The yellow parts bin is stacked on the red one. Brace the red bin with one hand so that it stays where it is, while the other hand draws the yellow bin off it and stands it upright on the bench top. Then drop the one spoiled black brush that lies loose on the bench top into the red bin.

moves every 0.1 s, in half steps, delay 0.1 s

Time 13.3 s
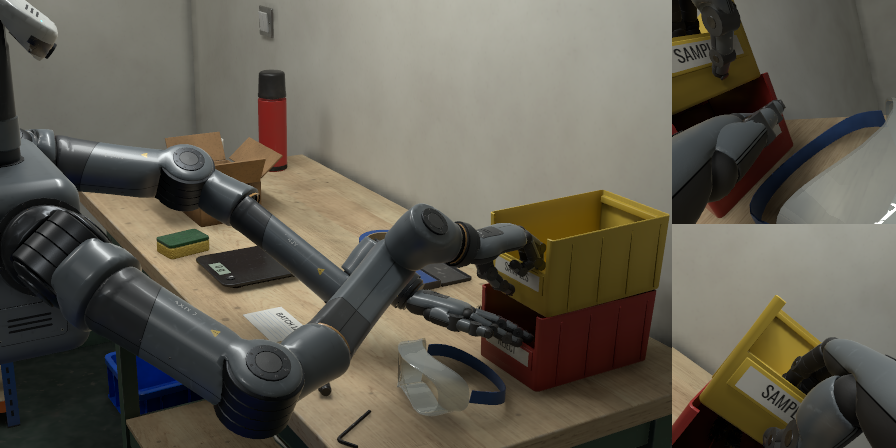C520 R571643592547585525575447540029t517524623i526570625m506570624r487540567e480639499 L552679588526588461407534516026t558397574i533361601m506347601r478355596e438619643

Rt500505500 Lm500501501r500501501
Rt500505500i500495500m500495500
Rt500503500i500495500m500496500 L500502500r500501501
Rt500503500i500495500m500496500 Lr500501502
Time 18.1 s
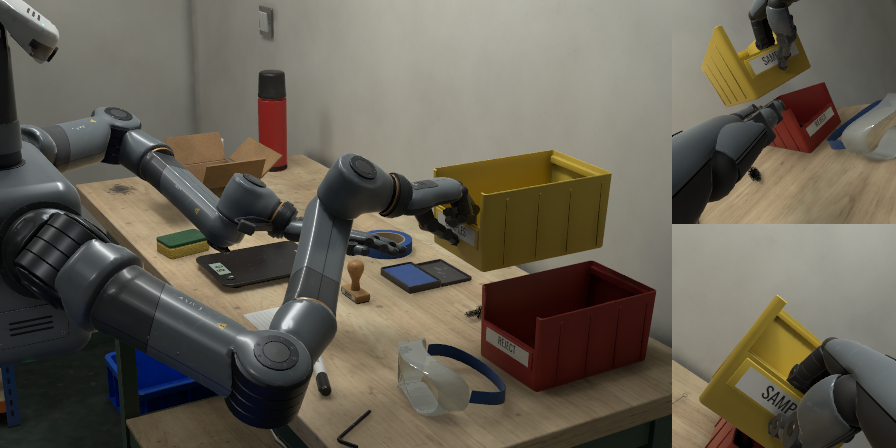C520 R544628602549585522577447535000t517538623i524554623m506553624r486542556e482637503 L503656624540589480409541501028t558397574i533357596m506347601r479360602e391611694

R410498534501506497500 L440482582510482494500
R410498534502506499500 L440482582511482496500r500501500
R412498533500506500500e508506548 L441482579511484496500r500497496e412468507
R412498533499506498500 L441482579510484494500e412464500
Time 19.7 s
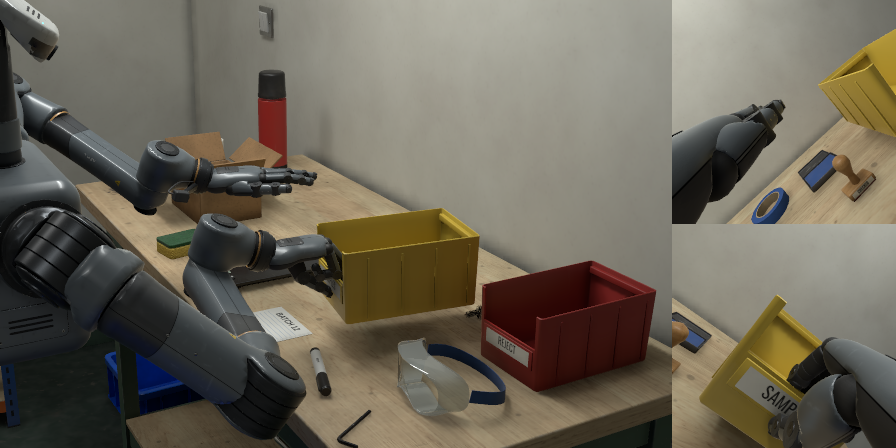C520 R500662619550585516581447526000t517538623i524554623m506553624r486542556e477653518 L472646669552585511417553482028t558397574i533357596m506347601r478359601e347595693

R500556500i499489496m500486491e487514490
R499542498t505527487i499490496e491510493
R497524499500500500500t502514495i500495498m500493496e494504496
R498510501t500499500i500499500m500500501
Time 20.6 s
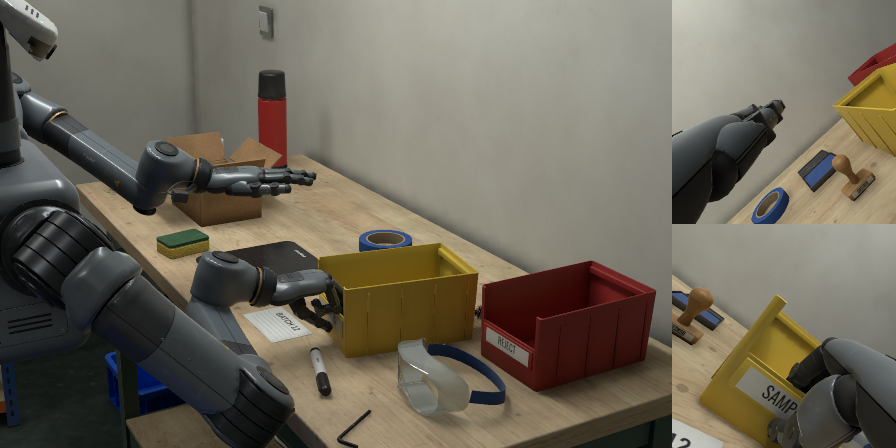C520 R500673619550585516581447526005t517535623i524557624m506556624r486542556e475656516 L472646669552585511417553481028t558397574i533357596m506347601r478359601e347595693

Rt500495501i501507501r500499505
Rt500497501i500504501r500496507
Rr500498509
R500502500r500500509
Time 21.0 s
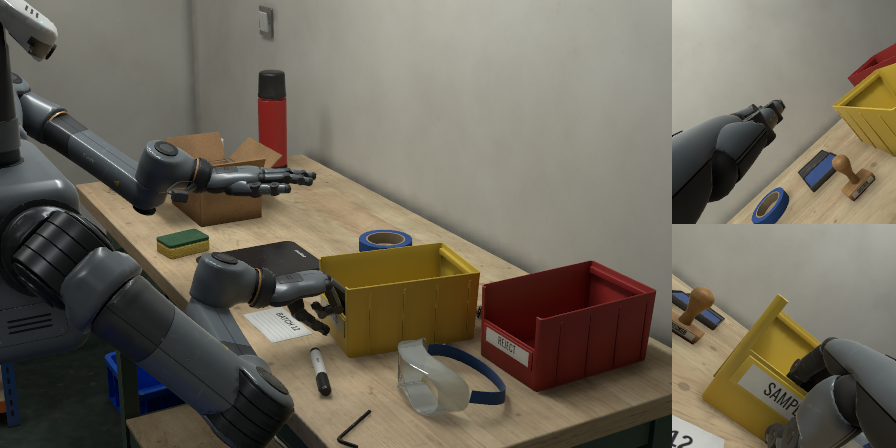C520 R500674619551585516581447526017t516530624i525564624m506563624r487539563e475656516 L472646669552585511417553481028t558397574i533357596m506347601r478359601e347595693

Rr500501506
Rr500501504
hold
Rr500500502
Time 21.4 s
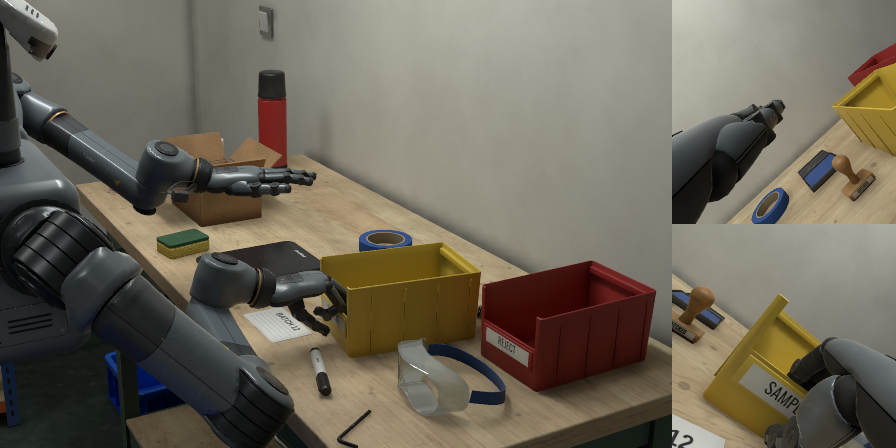C520 R500674619550585516581447526018t516530624i525564625m506564624r487540571e475656516 L472646669552585511417553482028t558397574i533357596m506347601r478359601e347595693

Ri500499500r500500502 Lt504503502i500502503m500501501
Rr500500501 Lt519520512i499510511m500508507r501508506
Lt521549531i497523521m500522517r505551520
Ri500498500 Lt497576544i496531522m500531519r508589498
Rr500500499 Lt454588538i498522514m500529514r507584458
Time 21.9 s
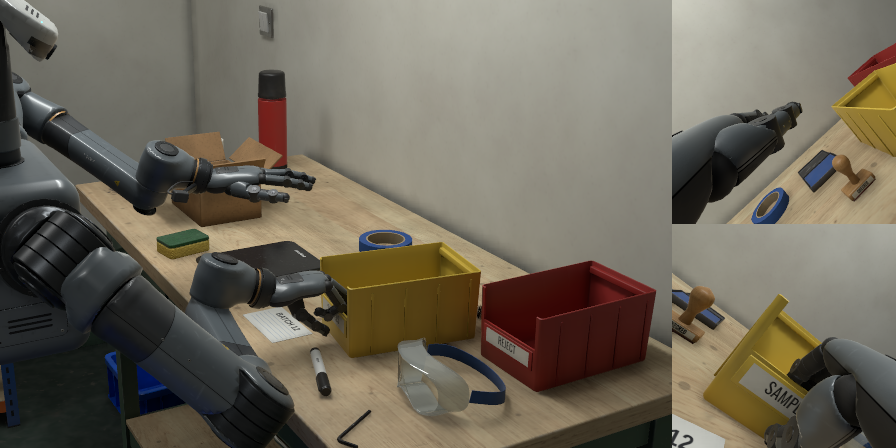C520 R500674619550585516581447526018t516530624i525565625m506564624r487540572e475656516 L472646669552585511417553482044t579429595i531373612m506363614r482394622e347595693

Lt444567519i498514507m500524507r503544449
Ri500497500r500501498 Lt460534503
Rr500501497 Lt484518496
Rr500501497 Lt490504499m500502500r500500495
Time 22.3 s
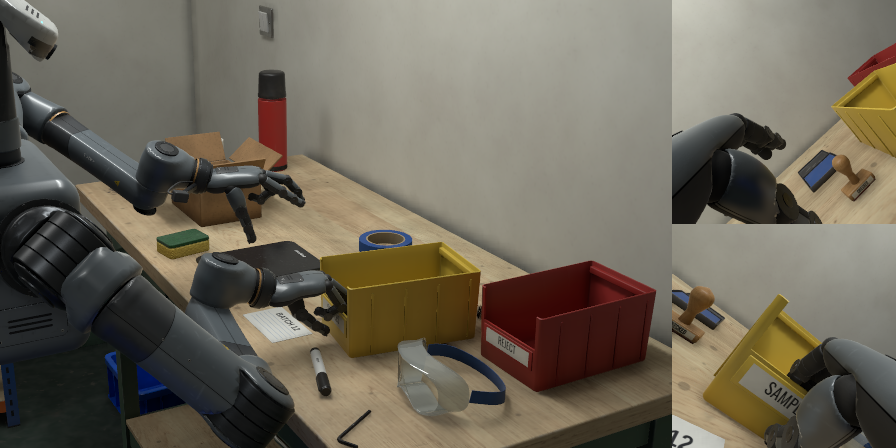C520 R500674619550585516581447526018t516530624i525564625m506564624r487541570e475656516 L472646669552585511417553482096t524507624i529393623m506392625r487460571e347595693

R500488500t500495500i500504499m500506500r500501497 L501500497t494495500i499506501m500507499
R503466501i500505499r500500497 L501500491t496487501i499511502m500512500
R499444498m500504500r500499499 L501500487i499511501m500512500
R490428496t501500500i500501500m500499500e515484511 L501500487i499512500m500512500
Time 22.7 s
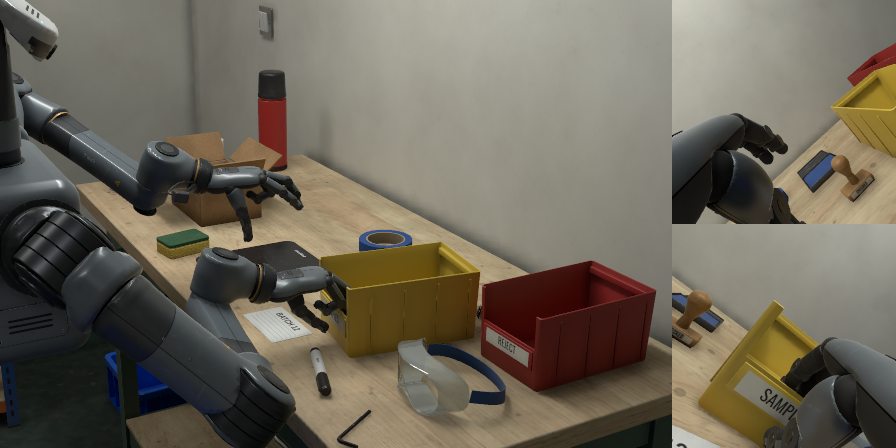C520 R500669619550585516581447526026t516525624i525568624m506569624r487541566e476655517 L473646668552585511417553482083t517502623i528403625m506402625r487460567e348595693

R474430484499496498500t500495500i500505500m500504500e514484503 L499500487t500497500i499510500m500512500
R462444470495492498500t500490500i501510500m500510500e509486486 L499502487i499510499m500512500
R484460459490486497500t500491500m500509500 L501502487500498500500t499498498i499511500m500512500
R525472456486478497500 L502500484t499492499i499511500m500511500
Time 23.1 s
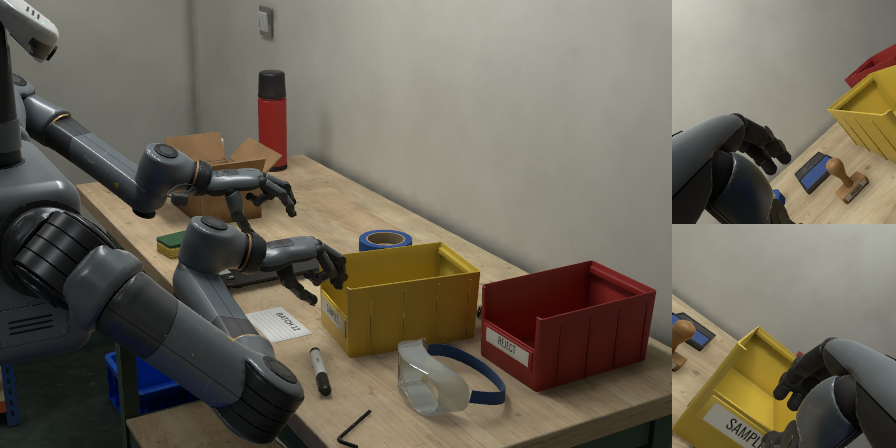C520 R494656615550585517579447532040t517519624i526575624m506575624r487541566e479650513 L473646665552585512417553481063t517496624i527416625m506417625r487460567e349597694

R551482456481474497500 L504502483t500489500i500505500m500505500
R557482458481474497500 L503502481t500488500i500504500m500503500
R547484466485478495500e497440428 L502502482t500496500i500504499m500503499
R530488477492484497500 L500502483500498500500t501485498i499510499m500510498r500500497e517496504
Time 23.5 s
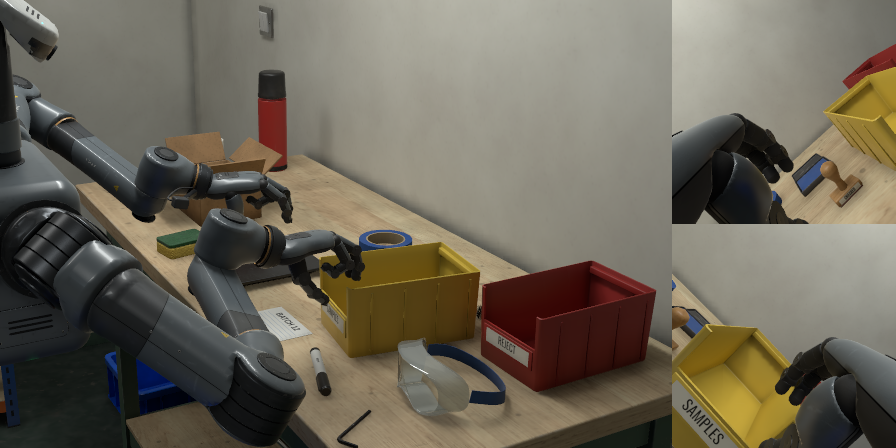C520 R505651605549586515570451552046t517516624i526578624m506578624r487541566e479638495 L473646661552585512417553481043t517484624i526425625m506425625r487460567e352598695

R522492485495490498500 L500502485t500497500i500500501m500500501r500500499e519488503
R520494486493492498500 L505502481t500491499i500502500m500502500e525476503
R520494486493490498500 L506504478t500503501i500496500m500495501r500500502e530458501
R522492485495490498500 L503500481m500497500r500500501e532444494
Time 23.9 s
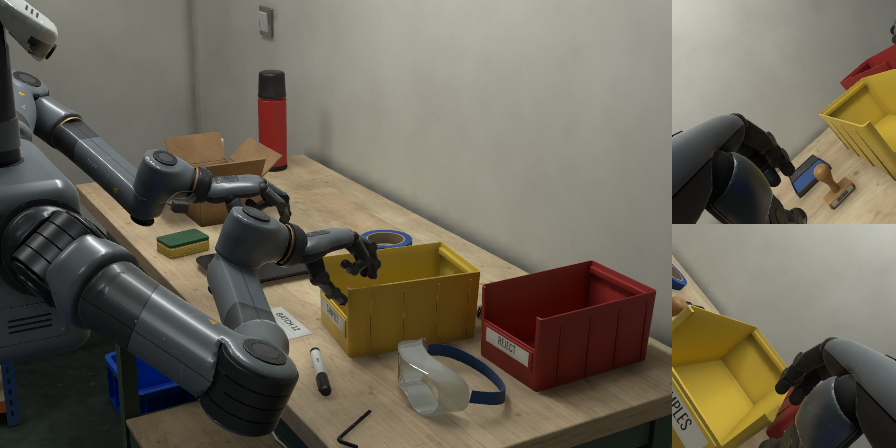C520 R510649601550586514564453561046t517516624i526578624m506578624r487541566e477631489 L474647657552585512418553480030t517476623i526429625m506429624r487460566e358593695

R527492481493488498500 L503502475500498500500e545434489
R530490477490486497500 L503504464e565428481
R533490474490484497500 L507506458501498502500e578420474
R540486471488482496500 L512510450501496502500e600410458
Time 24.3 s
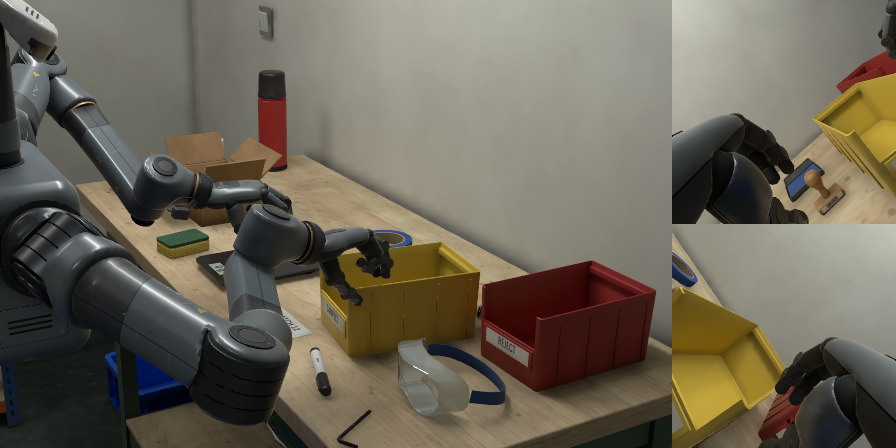C520 R516648597550586514557456570046t517516624i526578624m506578624r487541566e475622481 L475648651552584513418554479037t517480624i526426625m506426624r487460567e371577691

R550484463483476496500 L516514438501494502500e623408436
R555482459483474496500 L520516430500494500500e620444439
R557480458483474496500 L523518427500496500500e604498463
R555480461483474496500 L525522428500496500500e590538484
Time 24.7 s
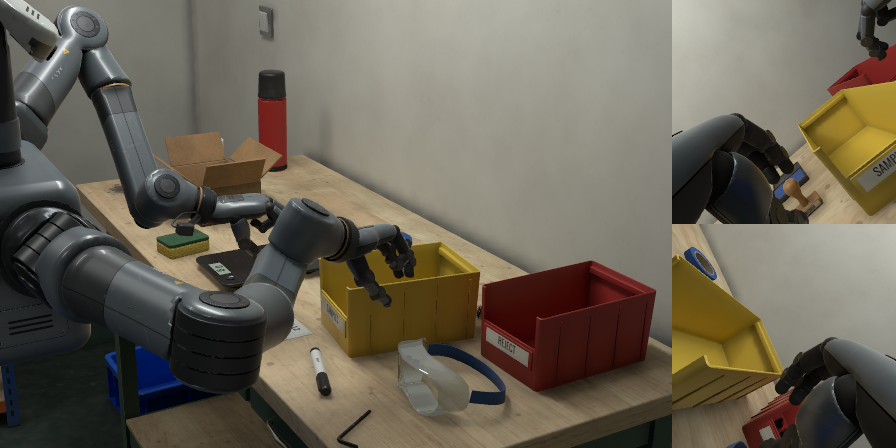C520 R527644589550586512542464583046t517516624i526578624m506578624r487541566e469607474 L478651637551585515419553476037t517480624i526426625m506426624r487460567e396566680

R554480463483474496500 L527524431500496500500e587558485
R551482465483476496500 L528526435500496500500e580550479
R545486467486480497500 L530524439500496500500
R527492476491486499500 L526522447
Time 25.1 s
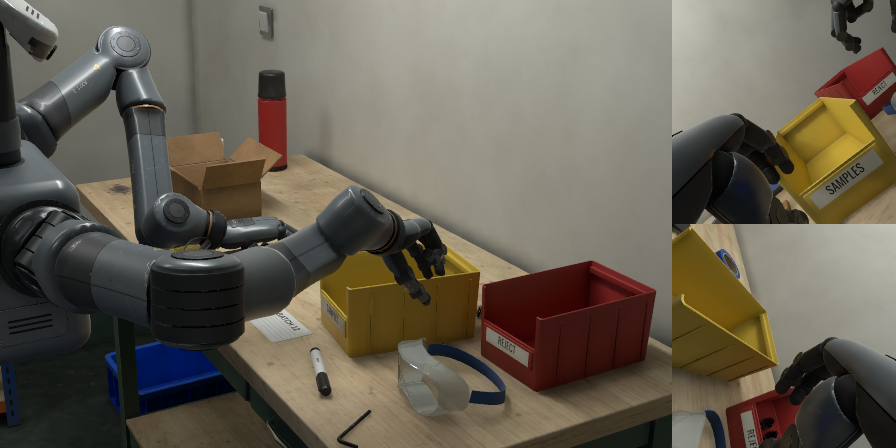C520 R538640581550586511524474594046t517516624i526578624m506578624r487541566e467597473 L484656622550585517419553473037t517480624i526426625m506426624r487460567e414577674

R509496490497494499500 L520518458500498500500
R500498500 L512510476
L503504492
hold
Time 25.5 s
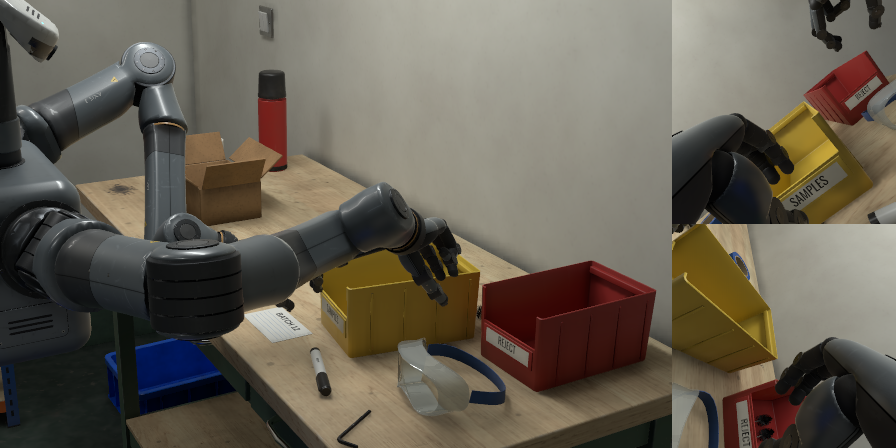C520 R541640578550586512519476595046t517516624i526578624m506578624r487541566e466597473 L488660614550585518420553472037t517480624i526426625m506426624r487460567e420580669

hold
L504500500e500494496
L523502508e502496495
L541504516e503502497
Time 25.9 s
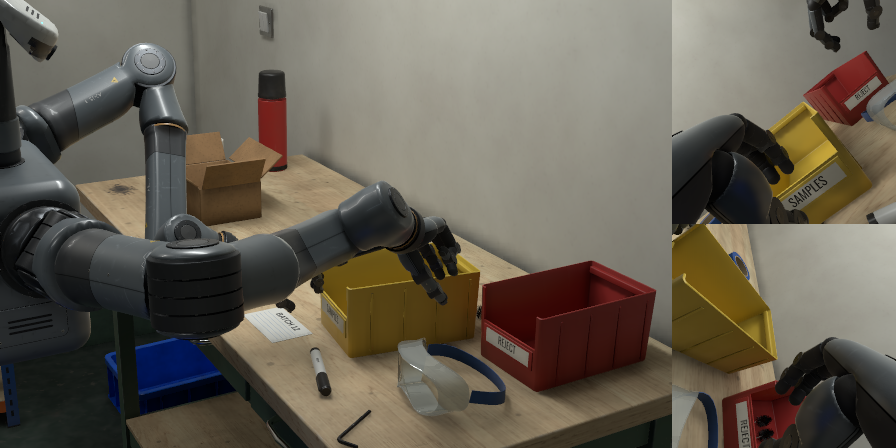C520 R541640579550586511519476595046t517516624i526578624m506578624r487541566e467597473 L489660615550585517420553472037t517480624i526426625m506426624r487460567e420580669

L551514521500498500500e509512496
L554524522t500497500i500502500m500503500e513520495
L536540514t500495499i500501500m500502500e519532493
L513552506t501485497i500506499m500506498r500500498e519536494
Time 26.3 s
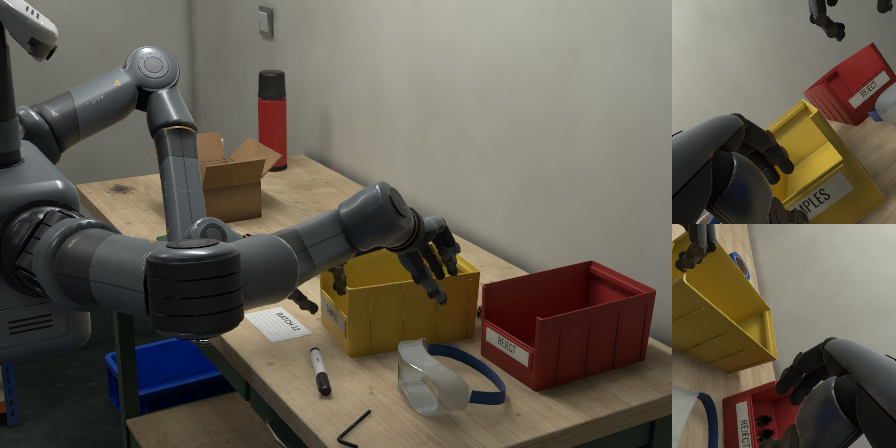C520 R541640579550586511519476595046t517516624i526578624m506578624r487541566e466597473 L500664619550585518420553471034t517478624i526427624m506427624r487460567e423584668

L503548501t500498500i500501500m500501500r500499500e517530493
L500536500t500492498i500505499m500505499r500500499
L498520501t499506501i500500501m500500501r500500501
L500506500m500499501
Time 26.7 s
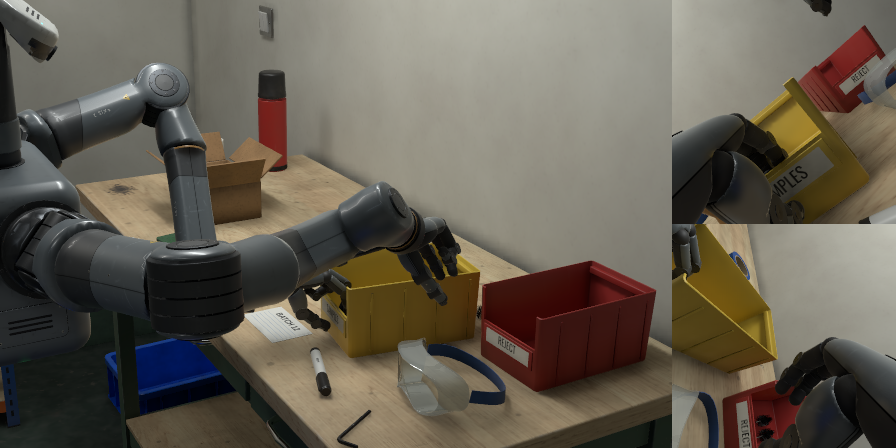C520 R541640579550586511519476595046t517516624i526578624m506578624r487541566e466597473 L501674619550585518420553472021t517469622i525432624m506432624r487460566e426589667

hold
Lt500499501i500503500m500502500
Lt500496501i499506500m500505500
Lt500495500i499506500m500505500
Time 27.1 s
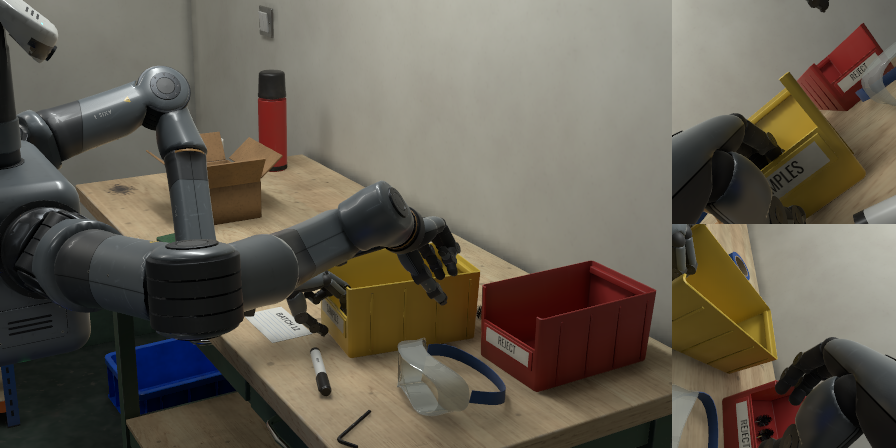C520 R541640578550586511519476595046t517516624i526578624m506578624r487541566e466597473 L501674619550585518420553472026t517474624i525432625m506432625r487460566e426589666

Lt500494500i499506500m500505500
Lt500495500i499506500m500505500
Lt500495500i499506500m500505500
Lt500495500i500502500m500505500
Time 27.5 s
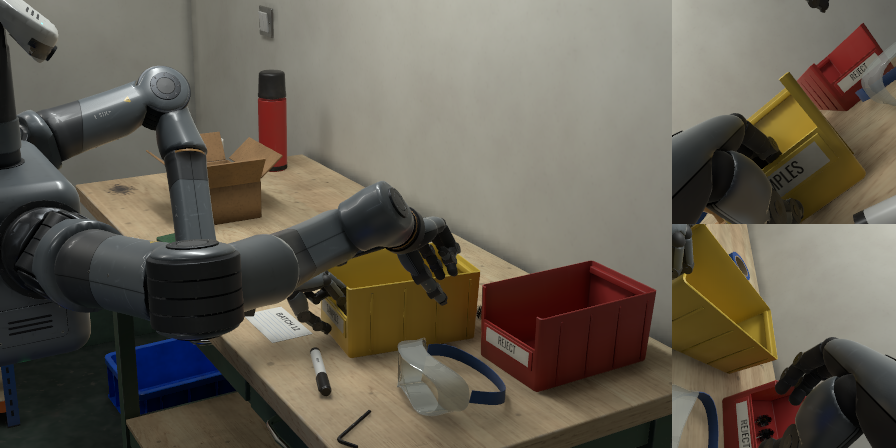C520 R541640578550586511519476595046t517516624i526578624m506578624r487541566e466597473 L501674619550585518420553472012t517468624i525439625m506438625r487460566e426589667

Lt500495500m500505500
Lt500495500i500500499m500505500
Lt500500499m500505500
Lt500498499i500502499
